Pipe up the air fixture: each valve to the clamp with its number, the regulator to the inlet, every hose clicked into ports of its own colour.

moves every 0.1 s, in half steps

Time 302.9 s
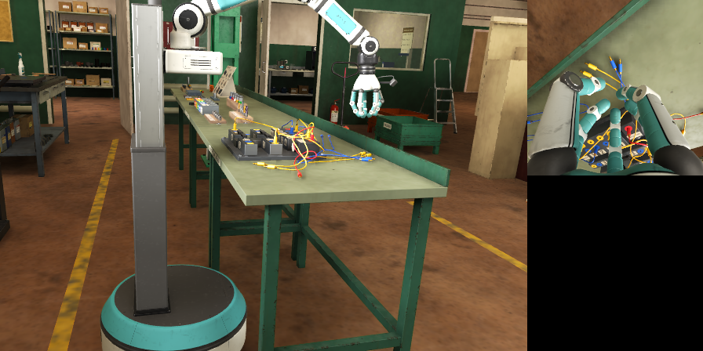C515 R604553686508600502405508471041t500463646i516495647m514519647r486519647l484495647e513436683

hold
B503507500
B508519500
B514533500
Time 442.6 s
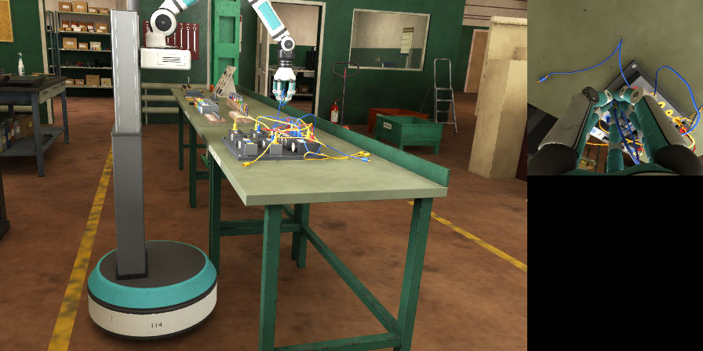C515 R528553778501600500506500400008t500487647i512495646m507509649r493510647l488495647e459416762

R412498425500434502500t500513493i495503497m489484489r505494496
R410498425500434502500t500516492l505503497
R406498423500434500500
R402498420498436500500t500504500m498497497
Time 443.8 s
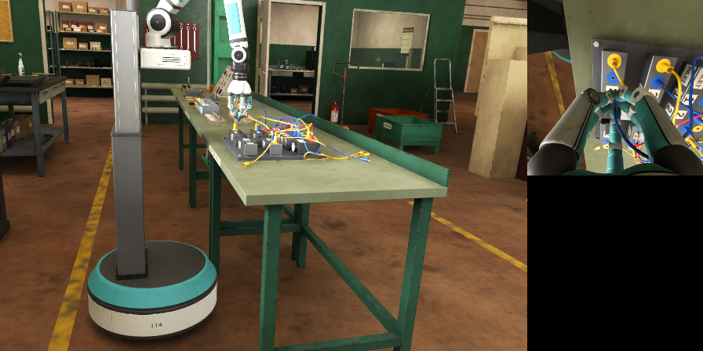C515 R478568737500600500583501444009t500488648i511495646m508510648r493510647l488496647e450407740

R498508500t500504498m494492498
Rt500507497r505493496l504502498
R498498500t500509496m492490496r505494496
Rt500512494m490487492
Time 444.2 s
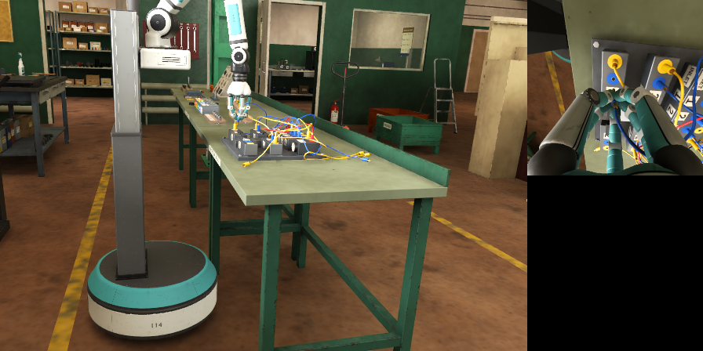C515 R478568737500600500583500444008t500488648i511495646m507509650r493510647l487496647e451408740

Rt500514493m489486489l505502497
hold
Rt500502499m499498497
Rt500503498
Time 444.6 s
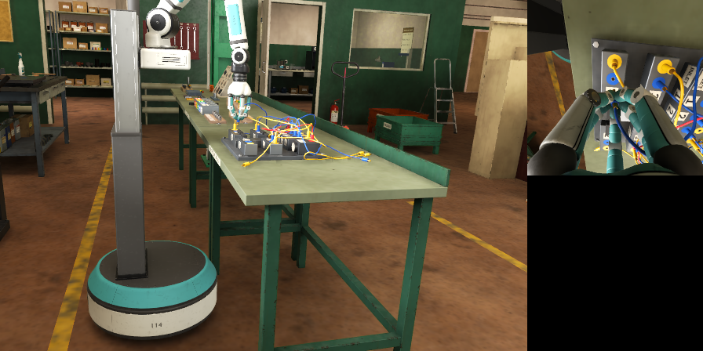C515 R478568737500600500583500444009t500488648i511496646m507510649r493511647l487496647e451408740

R493508511t500504496m499496496
R487518525t500507495m497493495
R490522519t500509494m494490493
R495520506t500511494m492487491
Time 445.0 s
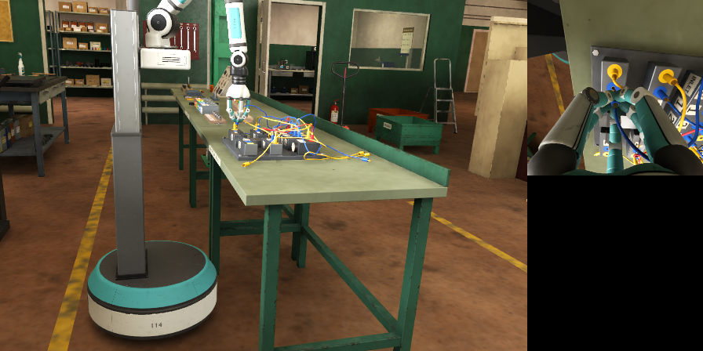C515 R477572740500600500583500444009t500488647i511496646m508510648r493511647l488497647e454410742

R498516496t500512494m489484489l504501498
R499512492
R499508492t500502500m497497499
R499508494t500503500m495494498
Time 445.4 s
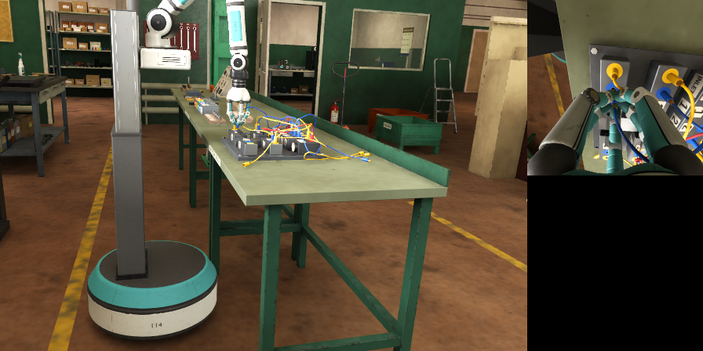C515 R477575739500600500583500444008t500488647i511496646m507510648r493511647l487496647e457412741

R498508496t500505499m493492496
R498506498t500507498m491488494
R496504500t500509496m489486491
R496502502t500511493m488485488
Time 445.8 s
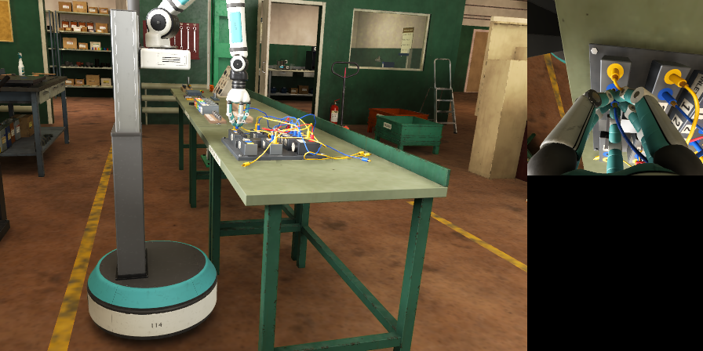C515 R477576739500600500583501444008t500488649i511496646m506509649r493510647l487496647e458413741

R494504501t500512491m490486490
R492506499
R492506499
R494510501
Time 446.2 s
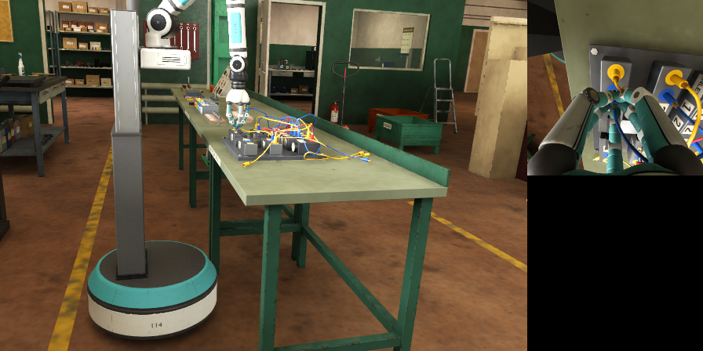C515 R477577739500600500583500444008t500488647i511496645m506509649r492510647l487496647e458414741

R494510501
hold
hold
R492506499
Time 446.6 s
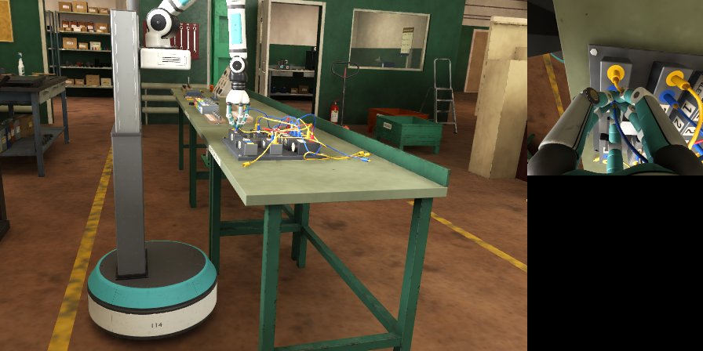C515 R477578739500600500583500444008t500488647i511496645m506509649r492510647l487496647e459415741

R490508501
R492508501
R492510501t500502500m499497498
R492512499t500503500m498495496
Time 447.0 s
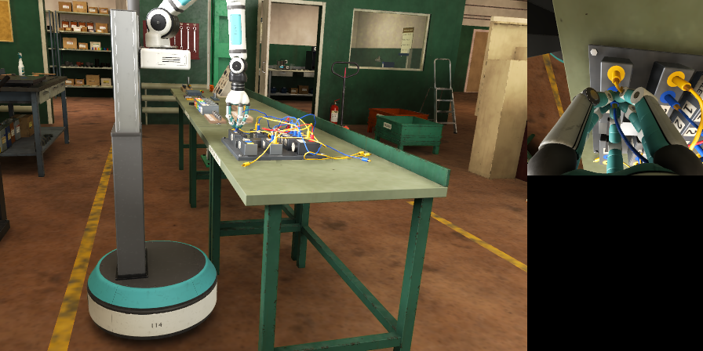C515 R476578739500600500583500444009t500488647i511496645m507510649r493510647l487496647e459415741

R492512499t500505500m498495496
R494512501t500507498m497493494
Rt500509496m494490492
Rt500510494m492487491
Rt500511492m491485491
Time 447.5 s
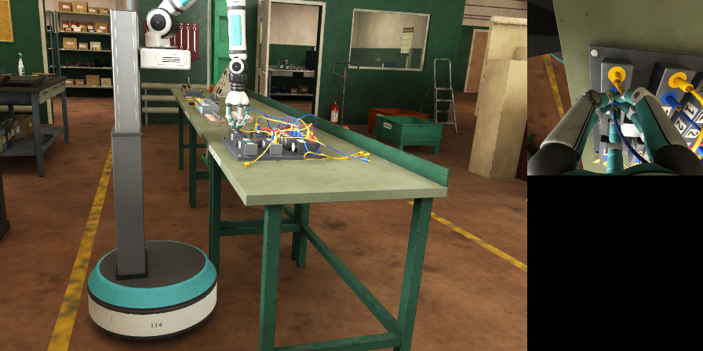C515 R476579739500600500583500444008t500489648i511497645m507510647r493511647l487496647e460416741

hold
Rt500501499m498497500
R494506499t500499500i501499502m501501500r500500499l501500500
R496504498t500495499i505498502m503505499r497503499l497499500
R496502498t500493498i508497501m505506497r495505499l494498499
R498498498t500493498i508497500m505506497r495505499l494497499
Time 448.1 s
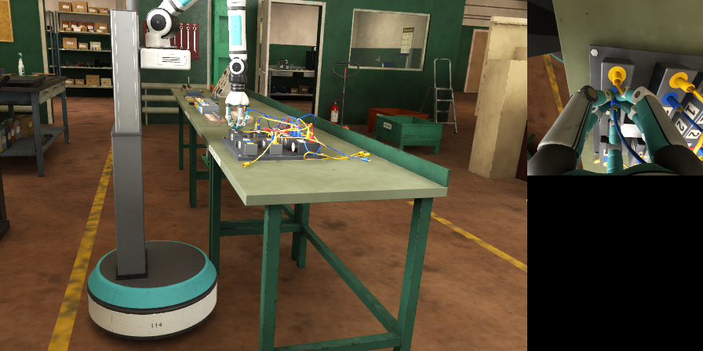C515 R476579739500600500583500444015t500484646i514496646m509512646r491512646l486496647e460416741

R498494500t500497500i507497501m503503500r498503501l496498500
R498486500m500501501r500501501l499499501
R498478500t500501501
R496474500l501501500
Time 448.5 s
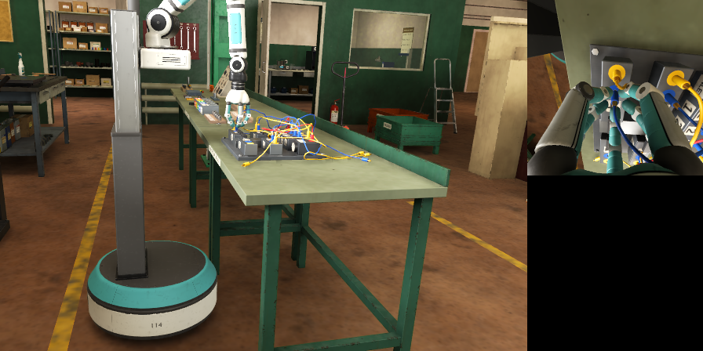C515 R476576739500600500583500444022t500481646i520494647m511516646r489515647l482494647e458414741

R496476500t500501500i500498500
R498486500i499499500
Ri498499500
Ri498500500
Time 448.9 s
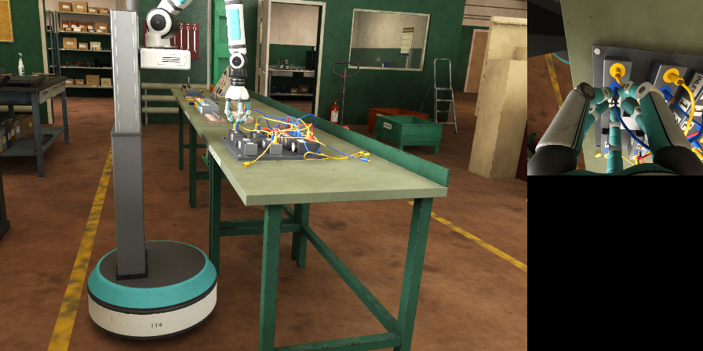C515 R476573739500600500583500444021t500482646i520493647m511515646r489515647l482494647e455411741

Ri498501500
hold
Rt500509500i494503500m496494500r504495500l506502500
Ri494502500
Rt500509500i494502500r504495500l506502500
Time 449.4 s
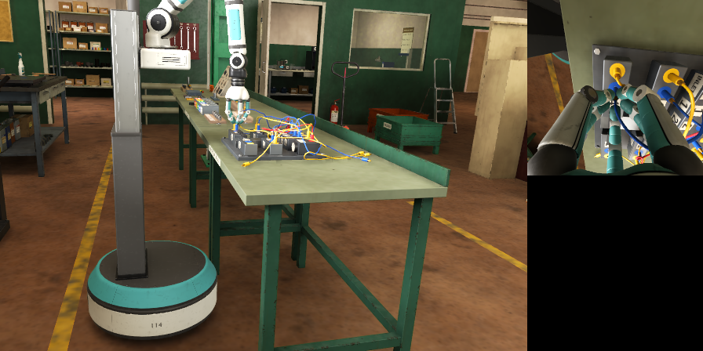C515 R476573739500600500583500444012t500488647i515495648m509512647r491512647l486496647e455411741

Ri494502499m496495499r504494499l506502499
Ri494502499m497496500l505501500
hold
Rr502497499
